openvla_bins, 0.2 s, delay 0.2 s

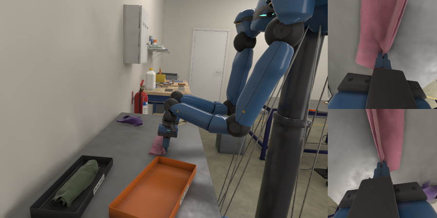R 18 145 1218, -24 94 24, -97 -24 -5, 3. L 6 201 1048, -14 96 23, 99 12 7, 3. Base. Camera 469, 5 -97 -24

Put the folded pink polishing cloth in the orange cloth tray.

125 121 126 129 130 126 6 126 116 125 128 128 135 15 128 128 128
